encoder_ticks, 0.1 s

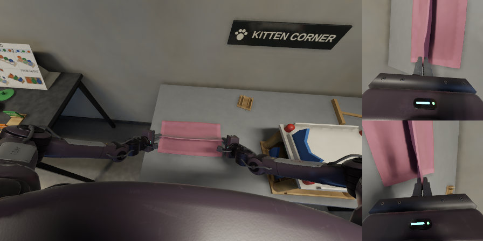R joints 45 46 -112 82 19 -24 4, 495 -205 92, 68 21 -70, 72 0 69, 3. L joints 46 46 -115 80 22 -10 5, 482 170 96, 63 -43 -65, -72 0 -69, 3. Torso joints 943. Base. Camera 124 7 879, 52 5 -85, 10 -100 0
2557,2572,779,2977,2270,1774,2090,3,2567,2566,742,2953,2301,1939,2108,3,943,0,0,2048

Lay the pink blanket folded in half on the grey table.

2527,2541,743,2928,2347,1783,2086,0,2520,2535,736,2903,2363,1947,2090,0,943,0,0,2048
